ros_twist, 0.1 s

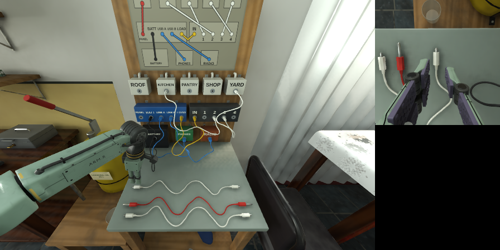R 590 225 84, 0 18 -98, 100 -1 0, 24. Base. Head 0 33. Camera 245 0 578, 84 0 -54, 0 -100 0

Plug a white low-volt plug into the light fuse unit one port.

twist: {linear: {x: 0.000, y: 0.000, z: 0.000}, angular: {x: 0.00, y: 0.00, z: 0.00}}
gripper: {position: 0.024}
cmd_vel: {linear: {x: 0.000, y: 0.000}, angular: {z: 0.00}}
head: {pan: 0.00, tilt: 0.00}
